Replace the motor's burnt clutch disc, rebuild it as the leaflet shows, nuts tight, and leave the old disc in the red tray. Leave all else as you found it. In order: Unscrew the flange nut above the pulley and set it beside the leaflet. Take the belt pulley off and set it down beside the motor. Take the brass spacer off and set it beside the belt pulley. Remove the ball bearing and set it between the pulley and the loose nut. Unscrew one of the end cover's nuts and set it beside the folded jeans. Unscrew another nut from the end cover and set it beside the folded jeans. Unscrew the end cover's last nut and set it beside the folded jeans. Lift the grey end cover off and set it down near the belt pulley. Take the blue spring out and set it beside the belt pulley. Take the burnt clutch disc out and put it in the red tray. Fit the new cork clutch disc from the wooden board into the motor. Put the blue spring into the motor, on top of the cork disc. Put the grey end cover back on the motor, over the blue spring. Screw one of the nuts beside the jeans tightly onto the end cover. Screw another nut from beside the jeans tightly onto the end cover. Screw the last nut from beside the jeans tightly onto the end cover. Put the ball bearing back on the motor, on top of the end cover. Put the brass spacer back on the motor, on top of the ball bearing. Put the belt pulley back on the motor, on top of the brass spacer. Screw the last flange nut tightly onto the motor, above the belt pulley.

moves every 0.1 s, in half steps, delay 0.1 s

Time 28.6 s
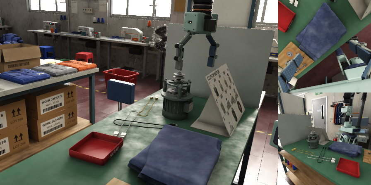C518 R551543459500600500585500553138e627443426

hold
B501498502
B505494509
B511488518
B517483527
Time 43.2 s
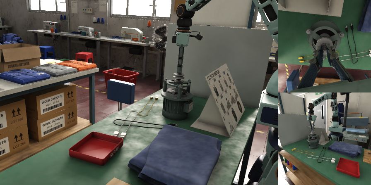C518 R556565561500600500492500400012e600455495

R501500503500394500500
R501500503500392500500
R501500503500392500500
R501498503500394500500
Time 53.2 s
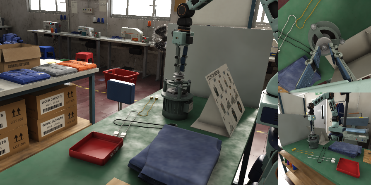C518 R556564561500600500581500558028e610453504

R500502500500610500500
R500500500500610500500
R500500500500610500500
R500500500500610500500
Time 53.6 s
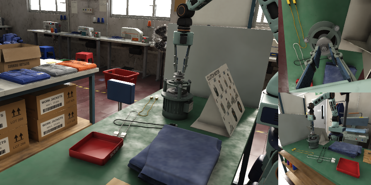C518 R556564561500600500598500478028e606453501

R501500498500610500500
R501500498500612500500
R500500500500610500500
R500500500500610500500
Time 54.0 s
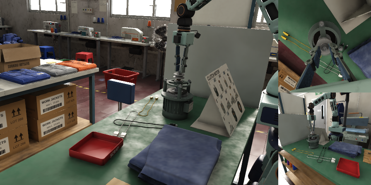C518 R556564561500600500549500413028e603454498

R500500500500610500500
R500500500500604500472
R500500500500564500500
R500502500501524498500
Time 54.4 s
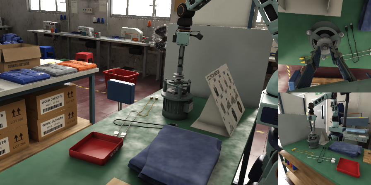C518 R556564561500600500471500404028e599455494

hold
R499500502500500500500
hold
hold
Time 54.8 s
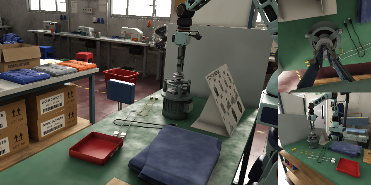C518 R556564561500600500460500408012e598456494

hold
hold
R500500500500456500500
R500500500500414500500
R501500503500398500500
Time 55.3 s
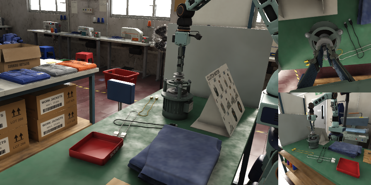C518 R556564561500600500472500404012e599456494

R500500500500398500500
R500500500500398500500
R500500500500398500500
R500500500498398499500
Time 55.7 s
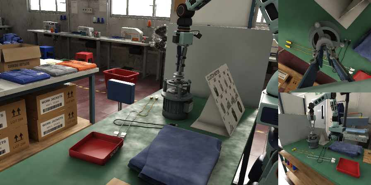C518 R556564561500600500547500412012e603454498

R500500500498396499500
R502500501500396500500
R502498501500398500500
R502498501500398500500
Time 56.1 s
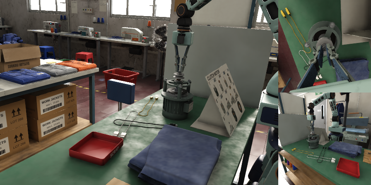C518 R556564561500600500595500469012e606453501

R502498501500398500500
R502498501498398499500
R502498501498396499500
R502498501500398500500
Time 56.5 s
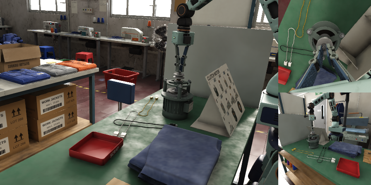C518 R556564561500600500590500544012e609453504

R502498501500398500500
R504498502501398498500
R504498502501396498500
R504498502500398500500
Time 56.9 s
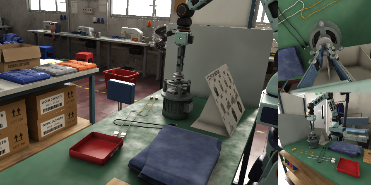C518 R555564561500600500533500594012e612453507

R504498502500398500500
R504498502501398498500
R504498502501398498500
R503498504500396500500
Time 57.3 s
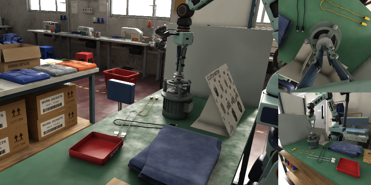C518 R555564561500600500459500591012e615453510

R503498504500398500500
R503500504501398498500
R503500504501402498500
R503496504500426500500
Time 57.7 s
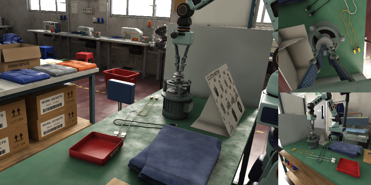C518 R556564561500600500407500536012e617453513

R503494504500452500500
R503494504500476500500
hold
hold
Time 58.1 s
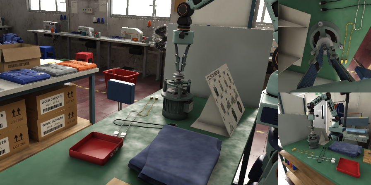C518 R556563561500600499400500496012e619454514

R501490503
R504480506503504499500
R519466520502514501500
R534462532500524500500
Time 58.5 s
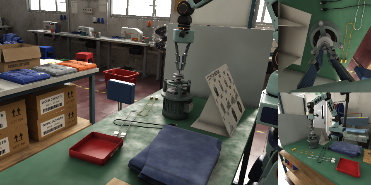C518 R556561562500600500400500496012e620453514

R554480550500530500500
R568508562500530500500
R571528565500530500500
R569540564500530500500
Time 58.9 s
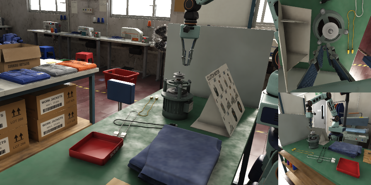C518 R567557571500600500401500516012e624452514

R567548563500530500500
R566552561500528500500
R564552560501528498500
R560556555501528498500
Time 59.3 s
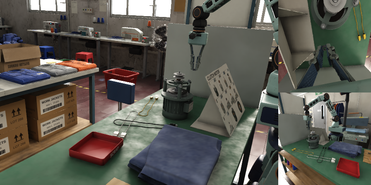C518 R582567585500600499407500537012e626455521

R542572542502520501500
R525590526502510501500
R511598510
R503602504503502499500
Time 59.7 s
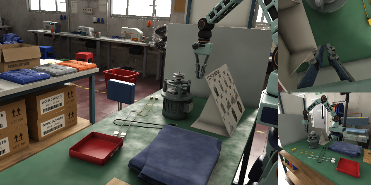C518 R592583594500600499414500551012e626462531

R500602500
R498602499
R498600499
R500596500
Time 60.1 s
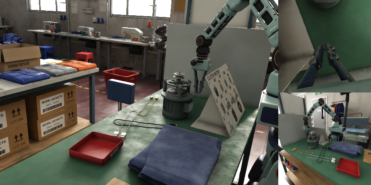C518 R592605594501600500414501552012e622472541

R500576500
R500554500
R500534500
R500522500
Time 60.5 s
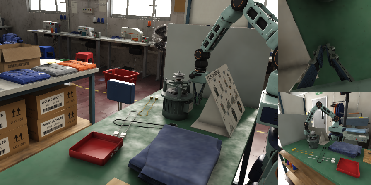C518 R592622594501600500414501551012e619482547

R500510500
hold
hold
R500500500499500502511
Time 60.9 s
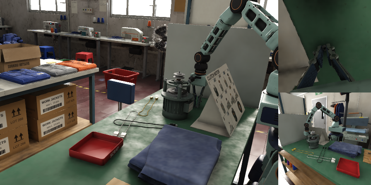C518 R592625594500600500414500551012e618484548

hold
hold
R498500499
R498484499
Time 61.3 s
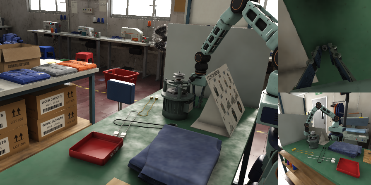C518 R592625594500600500414500551023e619484549

R500452500
R502422501
R501404498
R501398498
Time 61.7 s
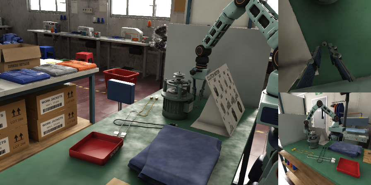C518 R592613594499600501414499552023e621478545

R500394500
R495404496498506499540
R489420490498520499540
R483436485498530499540
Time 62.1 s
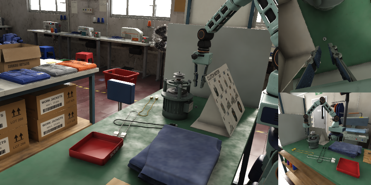C518 R591591594499600500416499555030e626466535

R480442482498534499535
R480448482498536499500
R480450482500536500500
R478452481500536500500
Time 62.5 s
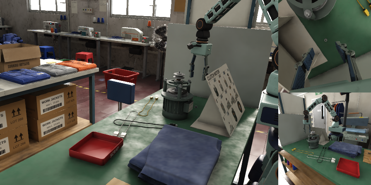C518 R587579590500600500433500574071e624460527

R477452478500538500500
R474454476498536499500
R472456475498536499500
R471458473500536500500
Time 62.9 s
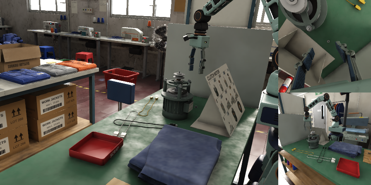C518 R582568585500600500456500590071e623456520

R470462470500536500500
R468466469498536499500
R465472467498536499500
R461478466500536500500
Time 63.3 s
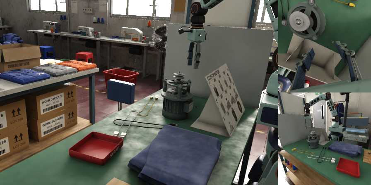C518 R575560579500600500482500598071e621453514

R462482464500536500500
R458488462500536500500
R456492461500536500500
R456494461500536500500
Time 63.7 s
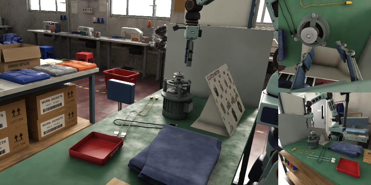C518 R566557571500600500510500600071e618451509

R458496462499536502500
R463504467499536502500
R471514473500536500500
R480524482500532500500
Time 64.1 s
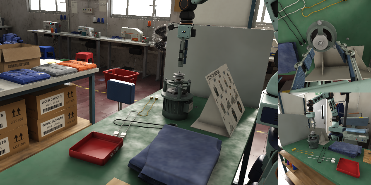C518 R558557563500600500536500593071e615451506

R491528491500526500500
R497522496499516502500
hold
hold
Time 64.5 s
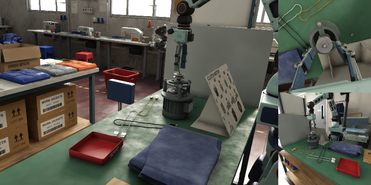C518 R556562561500600500551500586071e612452506

R499500502500500500500
R499500502
hold
R500512500
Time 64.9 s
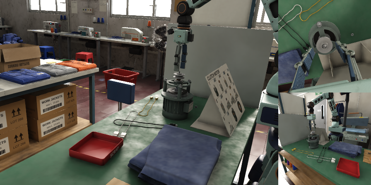C518 R556562561500600500552500586071e612452506

R501538498
R501550498
R500540500
R500522500
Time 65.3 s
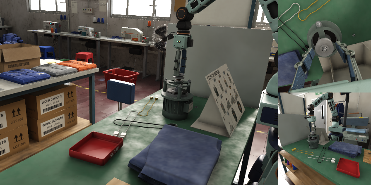C518 R556569561500600500551500586071e610454508

hold
R500502500
R500500500500500500460
R500500500500500500460
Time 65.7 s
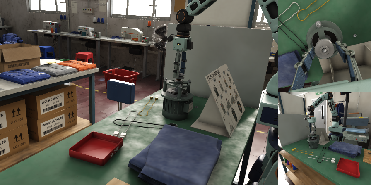C518 R556571561500600500551500586070e609455508

R500500500500500500460
R500500500500500500460
R500500500500500500490
R500500500500500500490
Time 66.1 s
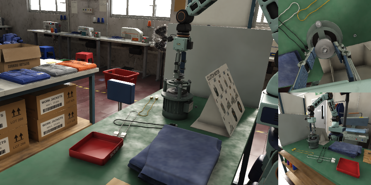C518 R556571561500600500551500586057e609455508

R500500500500500500490
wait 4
R500484500
R500466500
R500452500
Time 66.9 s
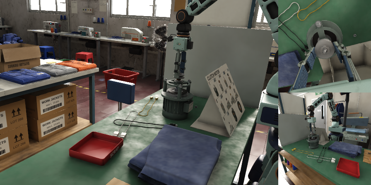C518 R556570561500600500551500586057e610454508

R502446505
R506448529
R512456557
R518482582
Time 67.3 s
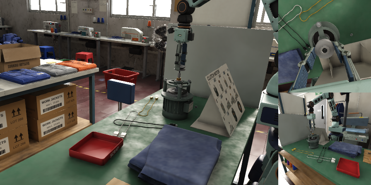C518 R556559563500600500551500586057e613452506

R520510596
R520534596
R521548590
R517564579
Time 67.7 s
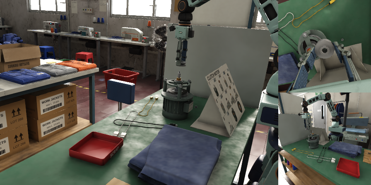C518 R560560583500600499551501586057e610459517

R514576569
R509588551
R507598537
R505602527
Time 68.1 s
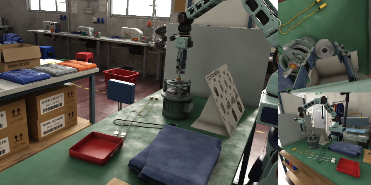C518 R564576597500600499551501586057e606469530

R503602521
R504602520
R502602519
R503602517
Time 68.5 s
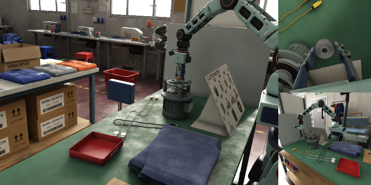C518 R565598603500600499551500586057e602481539

R502598514
R502580510
R501556503
R500536500
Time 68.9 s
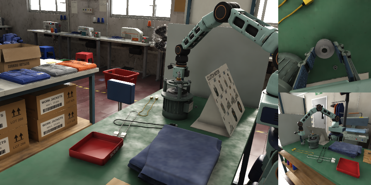C518 R566619606500600499551500586057e600495546

R501522498
R500510500
hold
hold
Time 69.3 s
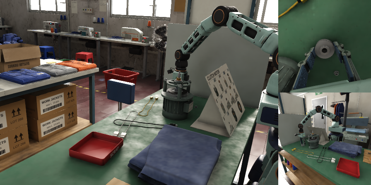C518 R566625606500600500551500586057e599498547

R500502500500500500514
Re494500495
hold
hold
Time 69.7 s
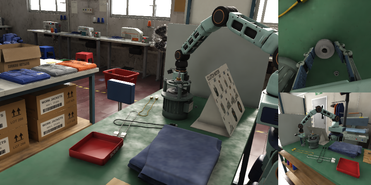C518 R566625606500600500551500586068e598498547

R501480498
R501448498
R500418496500500500463
R498400490
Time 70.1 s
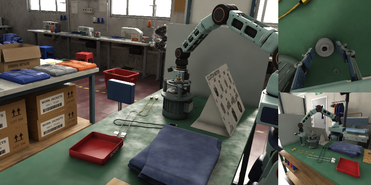C518 R566620606500600500551500586071e599495545

R496394485
R495388482
R496390480
R498390481
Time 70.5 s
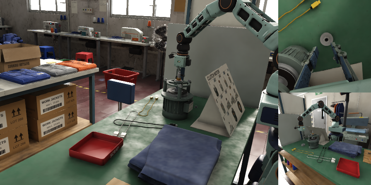C518 R565597603500600501551500586036e602480538

R496392476
R492398465
R488406447
R485418430
